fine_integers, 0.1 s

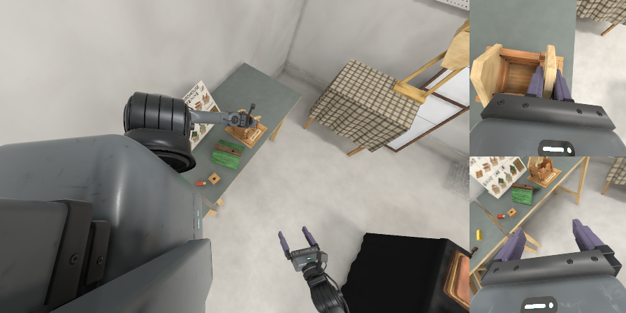R 395 -29 333, -8 81 -58, 100 6 -5, 94. L 362 634 162, 48 44 -76, 68 -74 0, 21. Base. Camera 166 56 1042, 4 36 -93, 99 -11 0
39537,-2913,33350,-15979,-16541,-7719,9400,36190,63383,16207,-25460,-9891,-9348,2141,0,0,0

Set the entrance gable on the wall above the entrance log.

39552,-2907,33358,-15972,-16543,-7721,9400,35920,64569,14595,-25219,-10262,-9211,43,3,18,1
